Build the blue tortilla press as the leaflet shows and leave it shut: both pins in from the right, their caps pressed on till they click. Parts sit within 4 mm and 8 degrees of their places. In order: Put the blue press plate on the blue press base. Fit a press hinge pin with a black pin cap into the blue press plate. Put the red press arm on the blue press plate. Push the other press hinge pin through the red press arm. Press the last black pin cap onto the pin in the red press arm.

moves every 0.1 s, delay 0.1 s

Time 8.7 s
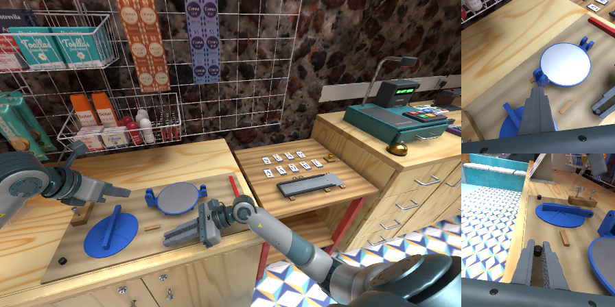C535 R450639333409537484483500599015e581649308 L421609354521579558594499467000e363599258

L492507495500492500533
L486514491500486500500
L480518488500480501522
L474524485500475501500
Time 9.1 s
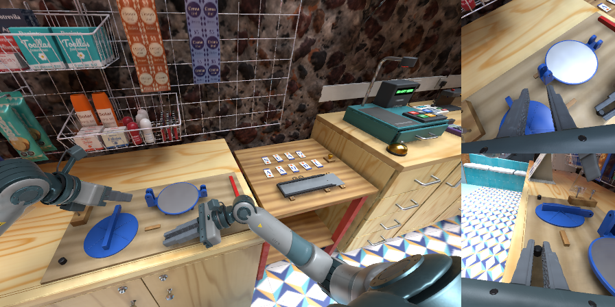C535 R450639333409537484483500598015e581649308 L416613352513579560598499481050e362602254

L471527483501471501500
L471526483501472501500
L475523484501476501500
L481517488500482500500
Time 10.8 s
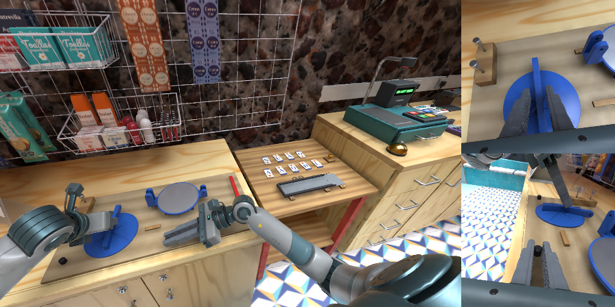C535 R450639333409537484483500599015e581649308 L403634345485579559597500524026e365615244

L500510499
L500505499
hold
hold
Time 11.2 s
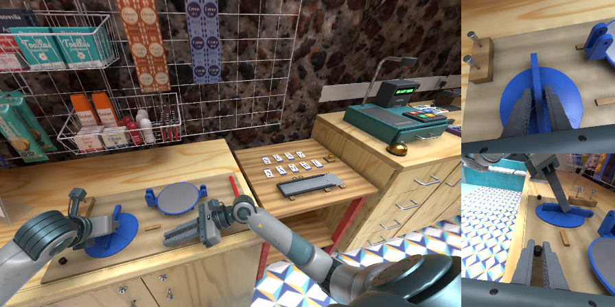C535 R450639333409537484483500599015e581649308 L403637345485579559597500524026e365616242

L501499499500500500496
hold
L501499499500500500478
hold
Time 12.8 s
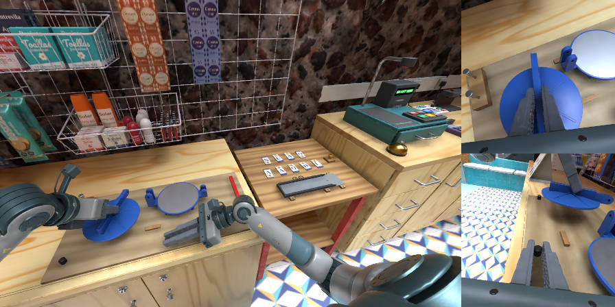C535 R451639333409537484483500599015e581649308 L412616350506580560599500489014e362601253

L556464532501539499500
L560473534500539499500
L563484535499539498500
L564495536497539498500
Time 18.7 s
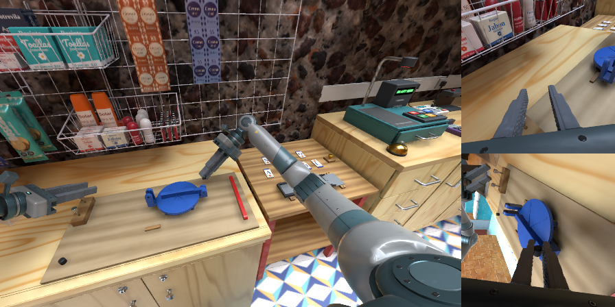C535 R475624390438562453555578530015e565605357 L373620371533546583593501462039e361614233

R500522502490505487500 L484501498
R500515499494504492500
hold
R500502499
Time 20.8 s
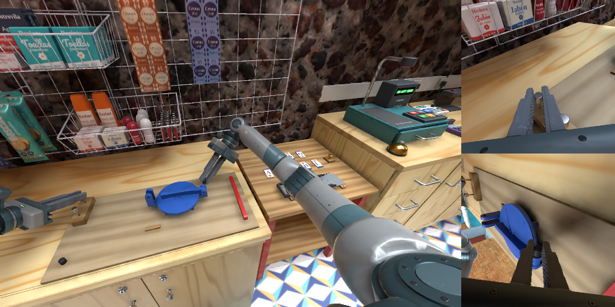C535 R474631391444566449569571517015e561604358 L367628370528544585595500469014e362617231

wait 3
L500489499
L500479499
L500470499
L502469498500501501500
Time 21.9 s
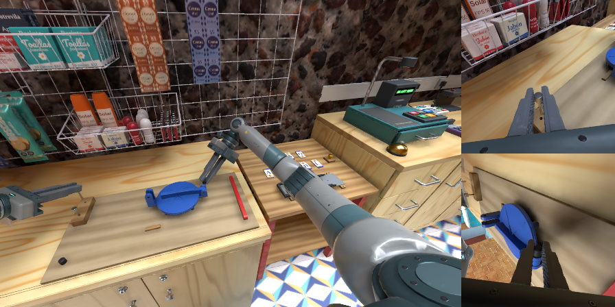C535 R474631391444566449569571517015e561604358 L371616369533548582591509458014e358610233

L547500480497526524500
L552503478497527526500
L556506478497528527500
L556506479497528527500
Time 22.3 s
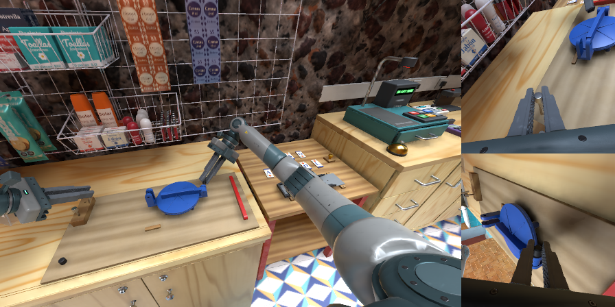C535 R474631391445566449569571517015e561604358 L388617362539562568567532433014e356605236

L557507481497528527500
L557507481497528527500
L557506483498528527500
L557506484498527528500
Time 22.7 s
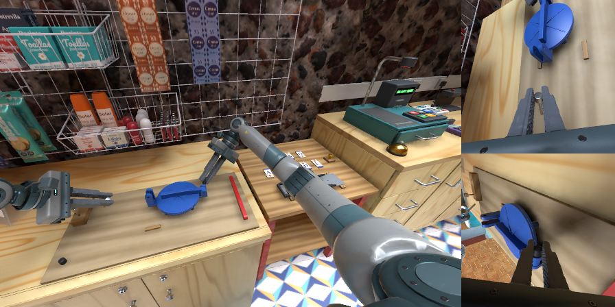C535 R474631391445566449569571517015e561604358 L408620355537576553527546415014e357600245

L556505486499527528500e516488544
L556505488499527528500
L555505490499527527500
L555505492499526528500
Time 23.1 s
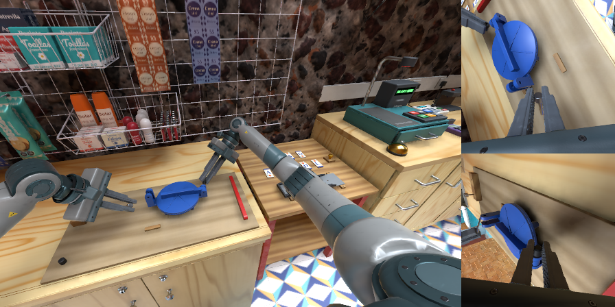C535 R474631391444566449569571517015e561604358 L427622351524587542482547413014e363595260

L555505494499526528500
L554504497499526528500
L554505500499527528500
L553505502499527528500
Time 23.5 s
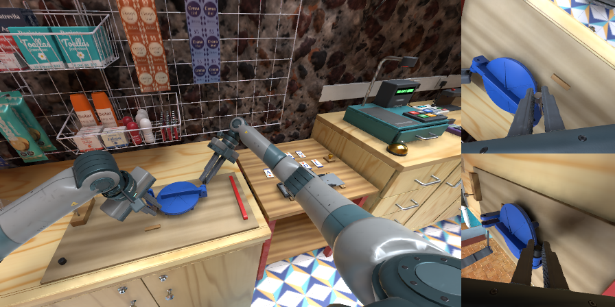C535 R474631391444566449569571517015e561604358 L446624350506593536442532425014e376587280

L553507505498527527500e554468554
L551508507498526527500e558462551
L550510510497526527500e562453548
L548512513497526527500e568455543
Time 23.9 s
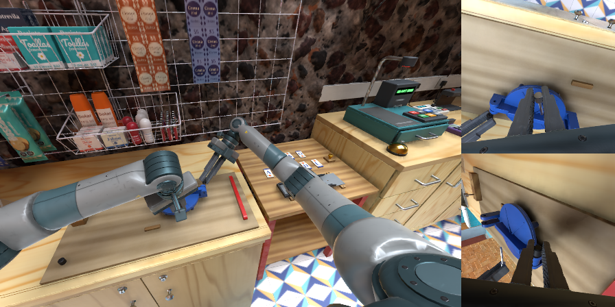C535 R474631391444566449569571517015e561604358 L464628353485593535414506449014e396574299

L543514515496524524500e566467534
L536515514495520520500
L526512511496515515500
L517508507498510510500
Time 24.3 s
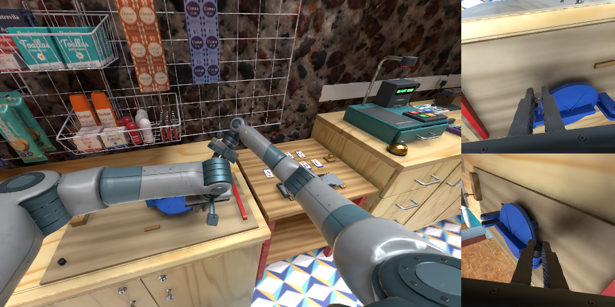C535 R474631391444566449569571517015e560604358 L478633358470589535406479473014e417565309

L509504503499506505500
hold
hold
hold
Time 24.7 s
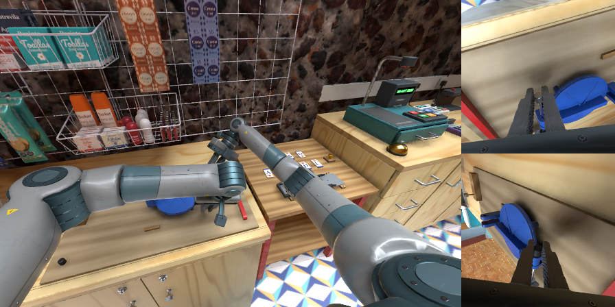C535 R474631391444566449569571517015e561604358 L480634359468588536406475478014e421565310

hold
hold
L499499498
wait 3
R500498495 L498498500501499501500
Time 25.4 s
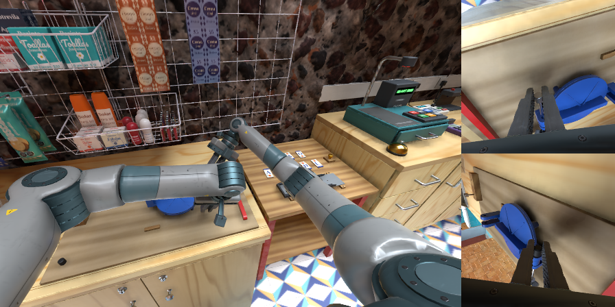C535 R474631391444566449569571517015e561604358 L480634359468588536406475478014e421565310

R501498491 L498497502
R502498489 L498497504
R502498490 L498498505
R501498493499499500500 L498499505
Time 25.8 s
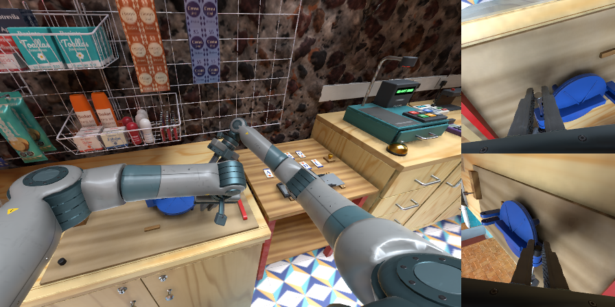C535 R474631388444566449569571517015e563605357 L479634361467587536406474477014e422564310

L498499505
L498499505
L497499505
L497499506
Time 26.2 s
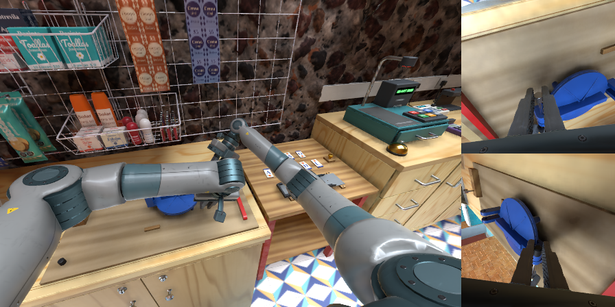C535 R474631388445565448569571517015e563605357 L479634363467587536406474477014e422564310

L497499507
L497499509
L497499510
L496499510
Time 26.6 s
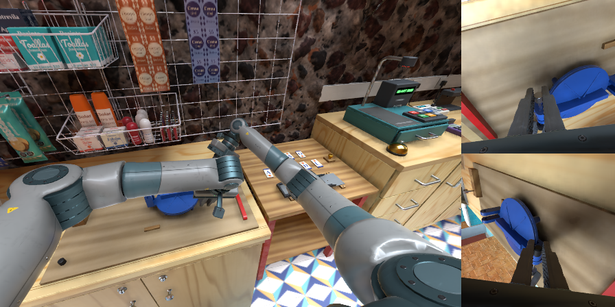C535 R474631388445566448569571517015e563605357 L478634366467587536406474477014e422564310

L496499510
L496499510
L496499510
L497499509
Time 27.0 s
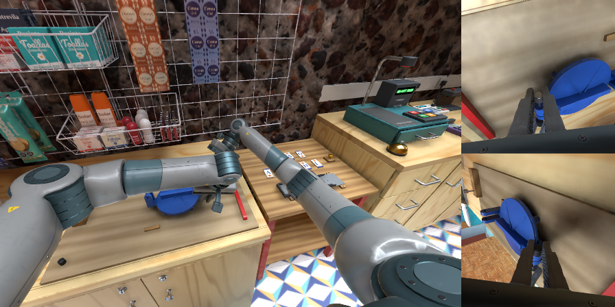C535 R474631388445565448569571517015e563605357 L477634370467587536406474477014e423563310

R499499499 L497499507
R499499502 L498499504
R498499506
R497499509
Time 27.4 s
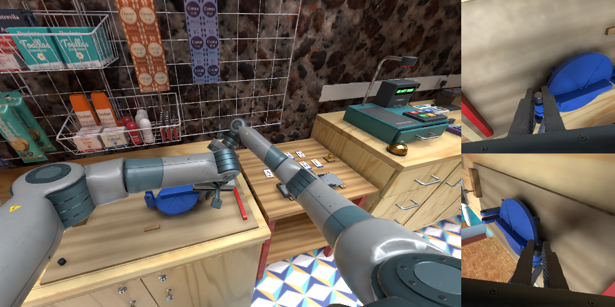C535 R474631389445565448568571517015e562605357 L476634373467587536406474477014e423563311

R496499510
R495500507
R494502504
R493505500
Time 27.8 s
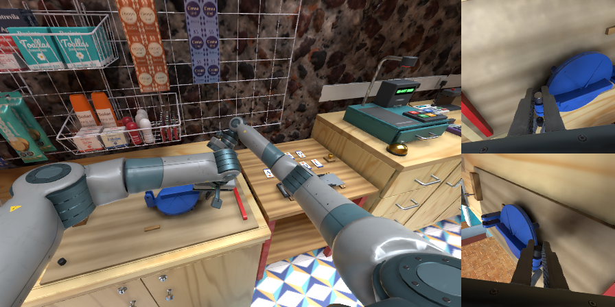C535 R473632392445565448569571516015e558603358 L476634373467587537406474477014e423563311

R493505499
hold
hold
hold
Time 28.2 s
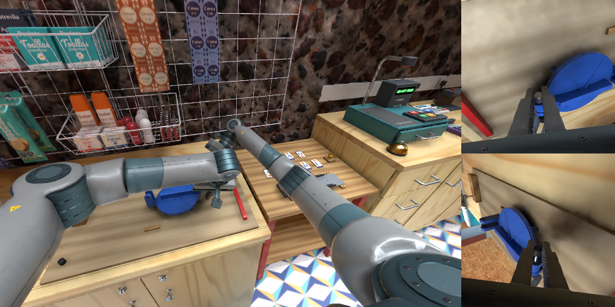C535 R471633392445565448569571517015e557603358 L476634373467587537406474477014e423563310

hold
hold
R499498498
R499498497
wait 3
R500499497
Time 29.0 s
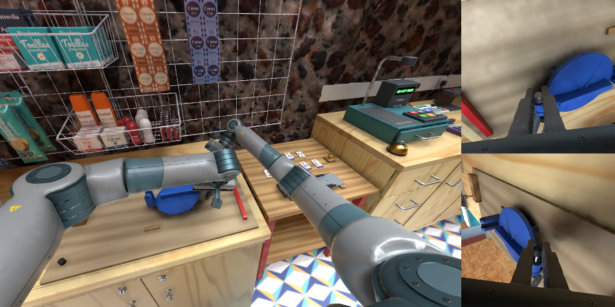C535 R471633392445565448569571517015e557603358 L476634373467587537406474477014e423563311

R501499496501500500500
R502499494
R502499493
R502499492
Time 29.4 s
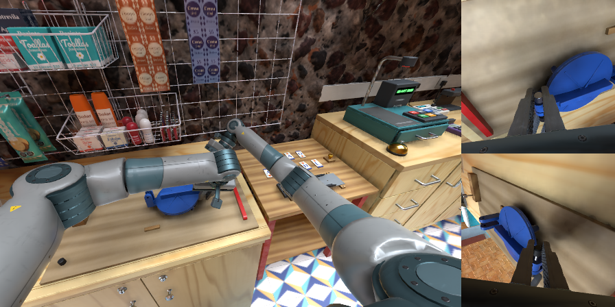C535 R471633390445566449569571517015e559604358 L476634373467587537406474477014e423563311

R501499492
R501498492e500506497
R501499491
R501499492 L499499500
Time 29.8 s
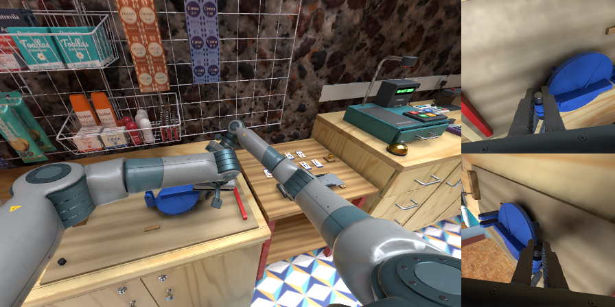C535 R472633388445566449569571517015e560606356 L476634373467587537406474477014e423563311

R501499494
R500498495 L498499501
R500499494 L498499502
hold
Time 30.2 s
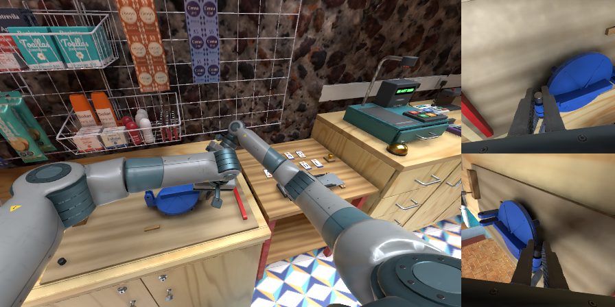C535 R472633387444566450569571517015e561607356 L477634373467587536406474477014e423563311

hold
R500499496 L498498502
R499499498 L498498500
R499499500 L499498499
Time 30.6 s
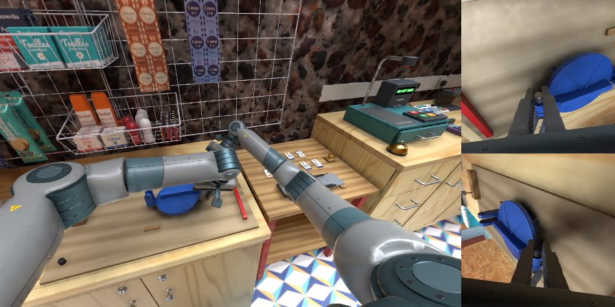C535 R472633387444566449569571517015e561607356 L476634372467587536406474477014e423563311

R499499501 L499499498
L500499497
hold
hold
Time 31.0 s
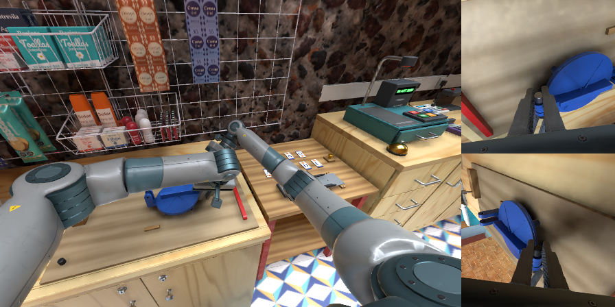C535 R472633388445566448568571517015e560606356 L476634373467587537406474477014e423563311

L500498497
R500499499500501500515 L499498498500500500514
R500499499500501500512 L499498499500500500512
hold
L500499499
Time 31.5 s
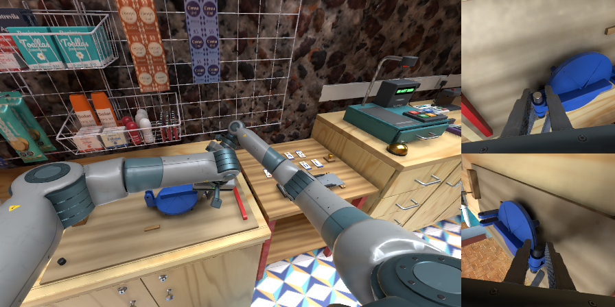C535 R472633388445566449569571516027e561607356 L476634373467587536406474477026e423563311

R500498499 L501498498
R504492504 L503492494
R509487510501499500500e500484508 L506484490
R512483513501497501500e499479510 L507480487501498497500
R513484511502493503504e498477511 L505480486502496494503
